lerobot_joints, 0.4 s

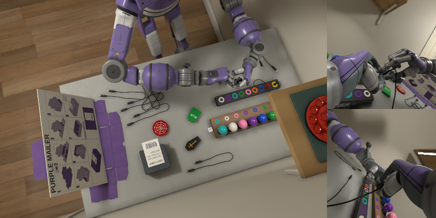R joints 58 50 -59 112 73 -18 -33, 486 -24 153, 45 43 -78, 23 79 56, 13, tips 15 27 124, 15 65 125, 6 44 75, -10 41 66. L joints 39 14 -18 81 105 -54 -23, 497 -23 136, -20 -94 -28, -88 30 -36, 0, tips 18 -35 107, 19 -55 108, 7 -45 63, -10 -43 56. Torso joints 467. Base. Camera 619 -485 1181, -19 14 -97, 58 81 1
{"right_j1.pos": 58.4, "right_j2.pos": 49.6, "right_j3.pos": -59.0, "right_j4.pos": 112.5, "right_j5.pos": 72.8, "right_j6.pos": -17.5, "right_j7.pos": -33.2, "right_grip.pos": 13, "right_thumb_x.pos": 15.1, "right_thumb_y.pos": 27.1, "right_thumb_z.pos": 124.2, "right_index_x.pos": 15.4, "right_index_y.pos": 65.5, "right_index_z.pos": 125.4, "right_middle_x.pos": 6.4, "right_middle_y.pos": 43.8, "right_middle_z.pos": 74.7, "right_ring_x.pos": -9.7, "right_ring_y.pos": 40.6, "right_ring_z.pos": 66.4, "left_j1.pos": 38.7, "left_j2.pos": 13.9, "left_j3.pos": -17.8, "left_j4.pos": 80.8, "left_j5.pos": 104.8, "left_j6.pos": -53.8, "left_j7.pos": -22.7, "left_grip.pos": 0, "left_thumb_x.pos": 17.8, "left_thumb_y.pos": -35.4, "left_thumb_z.pos": 106.7, "left_index_x.pos": 18.7, "left_index_y.pos": -55.4, "left_index_z.pos": 107.8, "left_middle_x.pos": 6.6, "left_middle_y.pos": -45.1, "left_middle_z.pos": 62.8, "left_ring_x.pos": -10.1, "left_ring_y.pos": -43.4, "left_ring_z.pos": 55.5, "t1.pos": 467.2, "forward.pos": 0.0, "left.pos": 0.0, "turn_left.pos": 0.0}

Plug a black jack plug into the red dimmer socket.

{"right_j1.pos": 58.2, "right_j2.pos": 49.6, "right_j3.pos": -58.8, "right_j4.pos": 112.6, "right_j5.pos": 72.3, "right_j6.pos": -17.7, "right_j7.pos": -32.9, "right_grip.pos": 5, "right_thumb_x.pos": 15.1, "right_thumb_y.pos": 32.1, "right_thumb_z.pos": 124.2, "right_index_x.pos": 15.4, "right_index_y.pos": 60.5, "right_index_z.pos": 125.4, "right_middle_x.pos": 6.3, "right_middle_y.pos": 43.7, "right_middle_z.pos": 74.7, "right_ring_x.pos": -9.7, "right_ring_y.pos": 40.6, "right_ring_z.pos": 66.5, "left_j1.pos": 38.7, "left_j2.pos": 13.9, "left_j3.pos": -17.8, "left_j4.pos": 80.8, "left_j5.pos": 104.9, "left_j6.pos": -53.8, "left_j7.pos": -22.7, "left_grip.pos": 0, "left_thumb_x.pos": 18.0, "left_thumb_y.pos": -44.5, "left_thumb_z.pos": 102.3, "left_index_x.pos": 20.7, "left_index_y.pos": -45.5, "left_index_z.pos": 101.0, "left_middle_x.pos": 6.6, "left_middle_y.pos": -45.1, "left_middle_z.pos": 62.7, "left_ring_x.pos": -10.0, "left_ring_y.pos": -43.4, "left_ring_z.pos": 55.5, "t1.pos": 467.2, "forward.pos": 0.3, "left.pos": 0.1, "turn_left.pos": 0.0}
